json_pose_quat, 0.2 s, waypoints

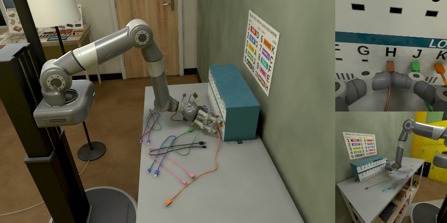R 754 139 71, 94 -4 -35, -3 -100 4, 0, tips 0 -11 158, 30 94 177, 0 8 161, -30 96 176. Base. Camera 510 -1015 893, 0 83 -55, 100 -4 -5
{"arm": {"position": [0.754, 0.139, 0.071], "rotation": [0.024, 0.822, -0.001, 0.569], "gripper": 0.000, "thumb": [0.000, -0.011, 0.158], "index": [0.030, 0.094, 0.177], "middle": [0.000, 0.008, 0.161], "ring": [-0.030, 0.096, 0.176]}, "base": [0.000, 0.000, 0.000]}

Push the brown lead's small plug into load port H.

{"arm": {"position": [0.761, 0.139, 0.073], "rotation": [0.023, 0.820, 0.000, 0.572], "thumb": [0.000, -0.004, 0.155], "middle": [0.000, -0.004, 0.154], "ring": [-0.030, 0.095, 0.176]}}
